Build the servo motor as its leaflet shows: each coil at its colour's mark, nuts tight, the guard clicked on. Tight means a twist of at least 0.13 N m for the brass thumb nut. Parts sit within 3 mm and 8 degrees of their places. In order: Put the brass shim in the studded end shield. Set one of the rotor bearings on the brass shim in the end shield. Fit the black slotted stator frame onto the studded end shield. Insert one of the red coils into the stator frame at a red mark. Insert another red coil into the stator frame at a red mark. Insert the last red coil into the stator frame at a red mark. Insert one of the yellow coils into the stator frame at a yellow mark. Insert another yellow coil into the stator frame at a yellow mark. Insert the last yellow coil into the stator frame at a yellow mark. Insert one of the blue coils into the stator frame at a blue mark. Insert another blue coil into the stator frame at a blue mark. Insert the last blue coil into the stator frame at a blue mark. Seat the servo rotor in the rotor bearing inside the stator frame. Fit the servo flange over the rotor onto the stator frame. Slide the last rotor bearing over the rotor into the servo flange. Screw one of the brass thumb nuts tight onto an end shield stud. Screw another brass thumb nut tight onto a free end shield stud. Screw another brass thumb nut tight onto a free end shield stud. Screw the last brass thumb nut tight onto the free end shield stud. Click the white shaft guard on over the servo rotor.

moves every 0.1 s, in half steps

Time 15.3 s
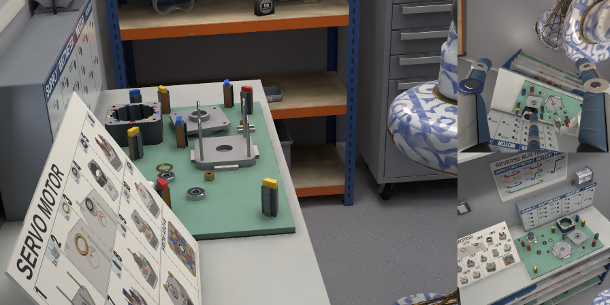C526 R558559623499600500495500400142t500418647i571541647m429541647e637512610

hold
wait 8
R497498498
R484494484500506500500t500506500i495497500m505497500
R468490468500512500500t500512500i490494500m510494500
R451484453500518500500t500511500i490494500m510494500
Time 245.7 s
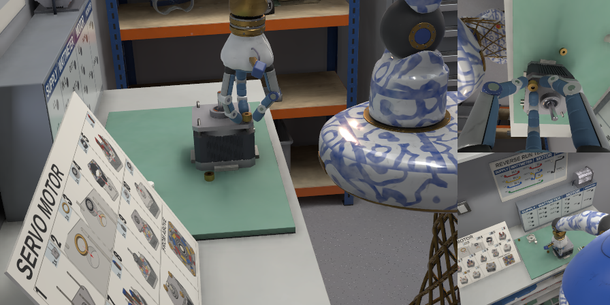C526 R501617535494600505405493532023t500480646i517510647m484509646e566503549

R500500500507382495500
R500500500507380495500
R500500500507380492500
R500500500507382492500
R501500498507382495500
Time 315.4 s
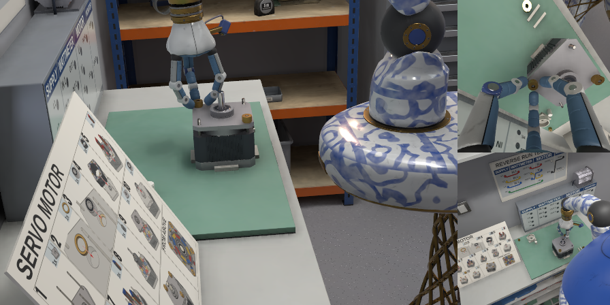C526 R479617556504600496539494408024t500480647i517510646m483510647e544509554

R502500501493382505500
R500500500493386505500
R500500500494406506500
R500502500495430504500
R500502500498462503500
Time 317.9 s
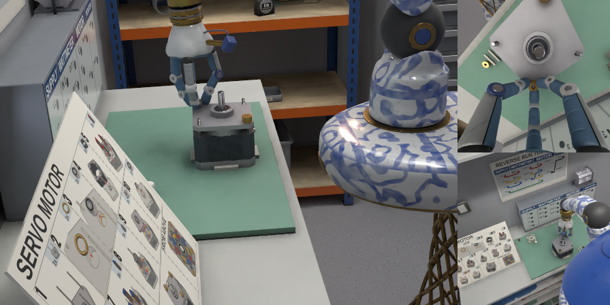C526 R478617556504600498405503468012t500485647i513506646m489507646e543510549

R499498502504618498500e497502482
R499500502504618498500i486496493m510489493
R501500503502618497500
R501498503502620497500
R501500503505620496500
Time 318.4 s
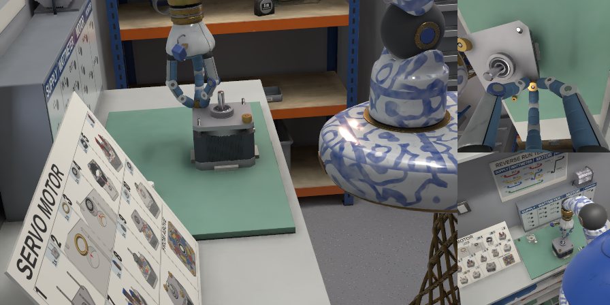C526 R478617556503600496429505570012t500484647i512506646m489507647e543510545

R502500501505618496500
R502498501505618496500
R503498502504618498500
R502500501504618498500
R503500499504618498500i488495494m512489492e502502473
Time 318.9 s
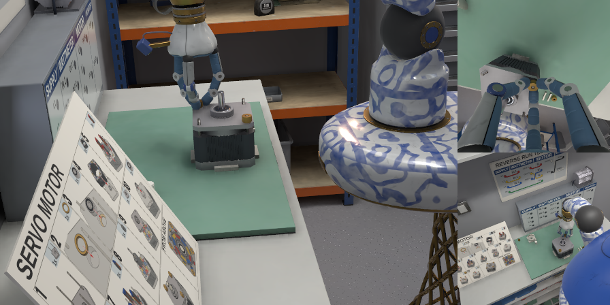C526 R479618557502600496530503595012t500485647i511507646m488507647e543510541

R503498499505618496500
R503498499505618496500
R501500498504614498500
R501500498504594498500
R501498498502570497500
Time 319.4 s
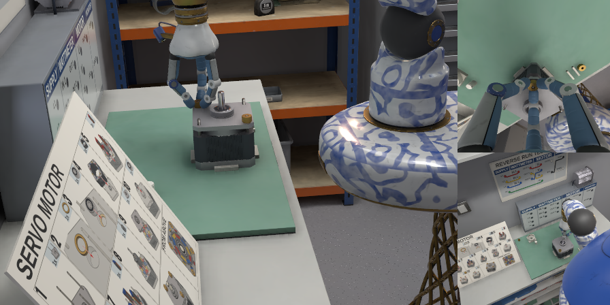C526 R479617556500600497594501534012t500485647i512507646m488507647e543511534

R500498500501538498500
hold
Rt500511494i490495494m509489493
R500500500500500500500t500509496i492496496m507491495
Rt500507497i494497497m506493496
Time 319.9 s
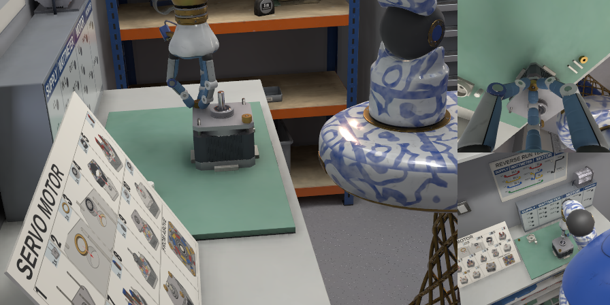C526 R479617556500600498599500517013t500485647i512507646m487506647e543512533

R500498500498496496500t500502499i498499499m503498499
R499498502495490493500t500499500i501500500m500501500
R499500502t500499500i501501500m499501500
R500500500498492499500t500498500i501501500
R500498500497466501500t500498500i502501500m499501500
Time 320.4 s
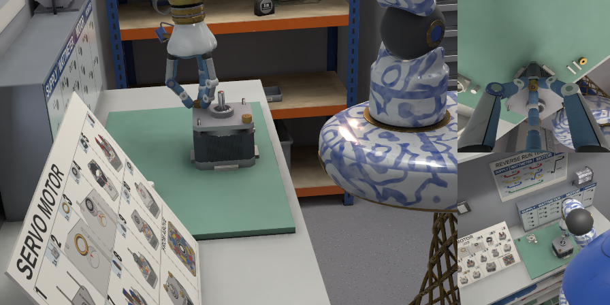C526 R479617556504600495596497526017t500482647i514508646m486508647e541512533

R497496501496432502500t500496500i503502500m497502500
R497496501495404504500t500497500
R500498500494390506500t500499500
R500500500492384507500m499501499
R499498502492382507500t500501499
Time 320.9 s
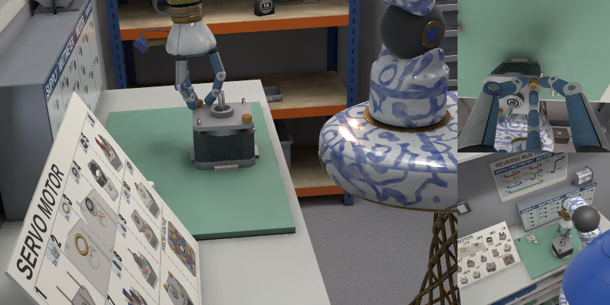C526 R479617556505600495545502589023t500480647i516510646m483509647e541511539

R499498502493382508500
R500500500494382506500
R500500500493382505500
R498498499493382505500
R498498499492382507500
